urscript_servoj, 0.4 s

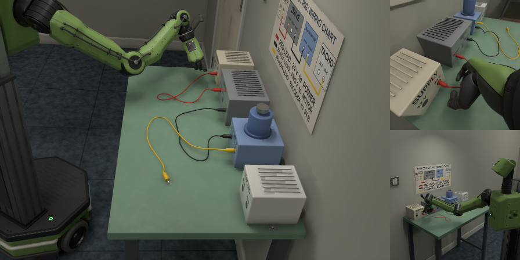R joints 37 42 79 -111 125, 525 -573 75, 47 -21 -86, -72 -66 -23, 17, tips 17 25 106, 17 69 108, 7 43 74, -10 40 65. Torso joints 607. Base. Camera -830 -1209 857, 72 34 -60, 49 -87 9
servoj([0.6439, 0.7330, 1.3777, -1.9457, 2.1887])
rq_move(211)
set_thumb([0.017, 0.025, 0.106])
set_index([0.017, 0.069, 0.108])
set_middle([0.007, 0.043, 0.074])
set_ring([-0.010, 0.040, 0.065])
set_torso([0.607])
set_base([0.000, 0.000, 0.0000])

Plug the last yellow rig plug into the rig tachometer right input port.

servoj([0.6222, 0.7341, 1.4277, -1.9729, 2.2020])
rq_move(210)
set_thumb([0.016, 0.025, 0.106])
set_base([0.000, 0.000, -0.0002])
